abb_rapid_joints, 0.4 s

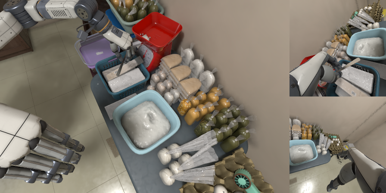R joints 130 -5 -86 53 -90 95 -122, 478 80 431, 0 0 -100, 100 0 0, 96, tips 15 -12 123, 21 106 124, 4 106 125, -13 107 122, -28 104 102. L joints 47 89 -36 86 89 -62 3, 452 474 203, 5 -4 -100, -99 -9 -4, 3, tips 15 -38 124, 23 -56 125, 7 -56 125, -10 -43 56, -22 -42 51. Torso joints 399. Camera 652 69 712, -11 46 -88, 96 29 3
T_ROB_R: MoveAbsJ [130.3,-4.7,-85.7,52.7,-89.8,95.2,-122.4], vmax, fine, tool0;
T_ROB_R: g_MoveTo 96.0;
T_ROB_R: Set_thumb [14.9,-12.0,123.1];
T_ROB_R: Set_index [21.1,105.6,124.2];
T_ROB_R: Set_middle [3.9,106.3,125.3];
T_ROB_R: Set_ring [-12.6,106.7,121.6];
T_ROB_R: Set_little [-28.2,104.4,102.2];
T_ROB_L: MoveAbsJ [47.4,88.8,-35.6,86.4,89.2,-62.1,3.1], vmax, fine, tool0;
T_ROB_L: g_MoveTo 3.2;
T_ROB_L: Set_thumb [14.8,-37.7,123.8];
T_ROB_L: Set_index [23.0,-55.8,124.9];
T_ROB_L: Set_middle [6.9,-55.9,125.1];
T_ROB_L: Set_ring [-10.5,-42.8,56.3];
T_ROB_L: Set_little [-21.7,-41.8,51.3];
Set_torso [399.2];

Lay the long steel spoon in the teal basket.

T_ROB_R: MoveAbsJ [130.3,-4.7,-85.7,52.8,-89.8,95.2,-122.4], vmax, fine, tool0;
T_ROB_L: MoveAbsJ [39.2,91.8,-42.9,91.3,89.8,-49.2,2.4], vmax, fine, tool0;
T_ROB_L: g_MoveTo 0.0;
T_ROB_L: Set_thumb [16.0,-50.6,119.5];
T_ROB_L: Set_index [21.8,-49.0,122.5];
T_ROB_L: Set_middle [6.3,-50.5,122.7];
T_ROB_L: Set_ring [-10.7,-43.1,56.0];
T_ROB_L: Set_little [-21.2,-41.8,51.3];
